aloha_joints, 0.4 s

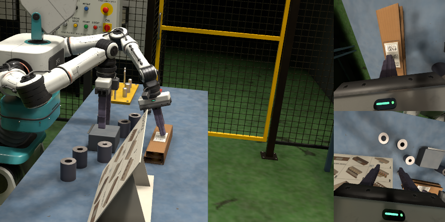R joints 106 58 -81 112 -73 107 -122, 393 -260 217, 0 0 -100, 0 100 0, 70. L joints 105 10 -115 77 93 -64 153, 588 33 74, 31 -1 -95, -95 5 -31, 0. Torso joints 366. Base. Camera 672 -1756 825, -4 94 -34, 99 7 8
[1.832, 0.175, -2.001, 1.338, 1.630, -1.122, 2.677, 0.00, 1.844, 1.005, -1.414, 1.962, -1.278, 1.865, -2.128, 0.55, 0.366, 0.000, 0.000, 0.000]

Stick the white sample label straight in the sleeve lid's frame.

[1.831, 0.153, -2.027, 1.330, 1.639, -1.097, 2.688, 0.00, 1.846, 1.003, -1.413, 1.958, -1.276, 1.867, -2.130, 0.55, 0.365, 0.000, 0.000, 0.000]
